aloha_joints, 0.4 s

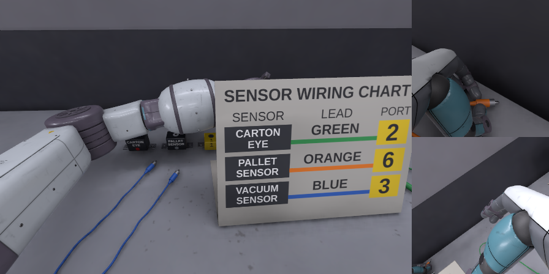R joints 63 57 32 119 -101 95 -106, 611 -474 316, 40 73 -55, 85 -52 -8, 119, tips 21 -14 152, 30 130 154, 6 130 155. L joints 113 20 -80 92 28 -94 137, 913 -50 -2, 49 -32 -81, -54 -84 1, 1, tips 26 -41 132, 27 -71 134, 9 -54 87. Torso joints 273. Base. Head 6 40. Camera 263 9 382, 77 9 -64, 11 -99 0
[1.974, 0.343, -1.401, 1.613, 0.486, -1.635, 2.386, 0.01, 0.026, -0.041, 0.132, 0.027, -0.071, 0.134, 0.009, -0.054, 0.087, 1.102, 1.000, 0.556, 2.078, -1.757, 1.664, -1.848, 1.00, 0.021, -0.014, 0.152, 0.030, 0.130, 0.154, 0.006, 0.130, 0.155, 0.273, 0.000, 0.000, 0.000, 0.111, 0.691]

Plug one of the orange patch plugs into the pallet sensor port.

[1.991, 0.347, -1.395, 1.623, 0.502, -1.650, 2.378, 0.00, 0.025, -0.046, 0.131, 0.027, -0.068, 0.133, 0.009, -0.054, 0.080, 1.098, 0.997, 0.559, 2.080, -1.759, 1.665, -1.850, 1.00, 0.021, -0.014, 0.152, 0.030, 0.130, 0.154, 0.006, 0.130, 0.155, 0.275, 0.000, 0.000, 0.000, 0.111, 0.691]
